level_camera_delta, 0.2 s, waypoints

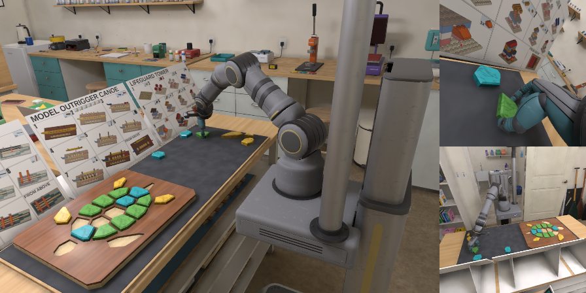R -98 562 1300, 0 100 0, -12 0 99, 24, tips 13 13 104, 13 63 105, 5 37 60. Base. Camera 589, -2 44 90, 100 4 0

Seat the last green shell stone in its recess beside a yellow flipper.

R499481496500499500485t501515498i501486497m500500498
